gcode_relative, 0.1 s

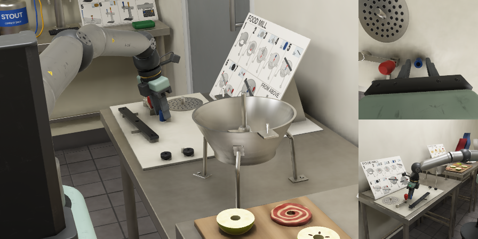R 677 -421 813, 6 -20 -98, -96 -28 0, 40. Base. Camera -955 -28 1434, 90 -24 -36, -29 -96 -7

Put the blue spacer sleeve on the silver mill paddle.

G91 G1 X0.0 Y0.0 Z0.0 A0.0 B0.0 C0.0 S0.0
